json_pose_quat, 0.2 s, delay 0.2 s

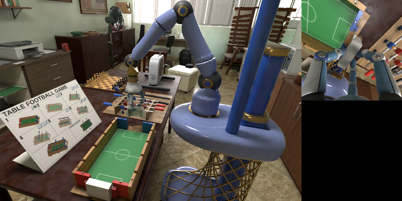R 430 59 154, -9 8 -99, 3 -100 -8, 24, tips 0 -26 146, 13 12 143, -12 12 143. Base. Camera 131 840 620, 23 -86 -45, -96 -27 3
{"arm": {"position": [0.430, 0.059, 0.154], "rotation": [0.042, -0.998, -0.017, 0.044], "gripper": 0.024, "thumb": [0.000, -0.026, 0.146], "index": [0.013, 0.012, 0.143], "middle": [-0.012, 0.012, 0.143]}, "base": [0.000, 0.000, 0.000]}

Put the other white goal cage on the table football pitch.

{"arm": {"position": [0.430, 0.065, 0.137], "rotation": [0.045, -0.998, -0.018, 0.045], "gripper": 0.009, "thumb": [0.000, -0.017, 0.143], "index": [0.012, 0.007, 0.142], "middle": [-0.011, 0.006, 0.142]}}
